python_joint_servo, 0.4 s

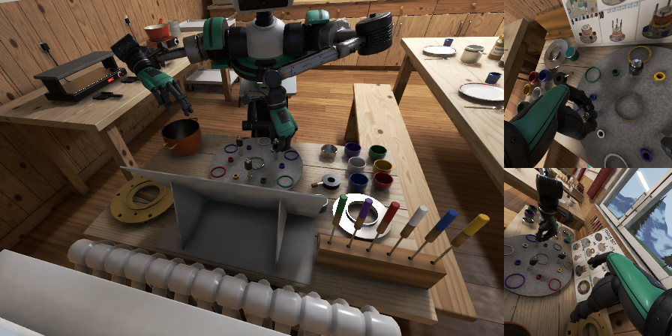R joints 79 76 -42 107 113 -65 -28, 545 -250 944, 14 21 -97, 55 79 25, 96, tips 15 -12 123, 23 106 124, 6 106 125, -10 40 67, -21 39 60. L joints 123 29 -109 108 83 -84 116, 507 49 782, -25 -18 -95, -75 -58 31, 19, tips 15 -30 124, 24 -64 125, 6 -64 125, -10 -40 60, -21 -40 54. Torso joints 116. Base. Camera 1156 60 1261, -73 -12 -67, -9 99 -7
right.servo_j([1.377, 1.324, -0.735, 1.861, 1.970, -1.127, -0.495])
right.gripper.move(0.096)
right.move_thumb(0.015, -0.012, 0.123)
right.move_index(0.023, 0.106, 0.124)
right.move_middle(0.006, 0.106, 0.125)
right.move_ring(-0.010, 0.040, 0.067)
right.move_little(-0.021, 0.039, 0.060)
left.servo_j([2.152, 0.505, -1.900, 1.880, 1.440, -1.458, 2.020])
left.gripper.move(0.019)
left.move_thumb(0.015, -0.030, 0.124)
left.move_index(0.024, -0.064, 0.125)
left.move_middle(0.006, -0.064, 0.125)
left.move_ring(-0.010, -0.040, 0.060)
left.move_little(-0.021, -0.040, 0.054)
torso.move(0.116)
base.move(0.000, 0.000, 0.000)

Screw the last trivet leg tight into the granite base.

right.servo_j([1.374, 1.324, -0.736, 1.860, 1.971, -1.126, -0.498])
right.move_ring(-0.010, 0.040, 0.066)
left.servo_j([2.112, 0.625, -1.867, 1.911, 1.412, -1.175, 1.030])
left.gripper.move(0.005)
left.move_thumb(0.016, -0.043, 0.120)
left.move_index(0.023, -0.058, 0.124)
left.move_middle(0.006, -0.058, 0.122)
left.move_ring(-0.010, -0.041, 0.057)
left.move_little(-0.021, -0.042, 0.051)
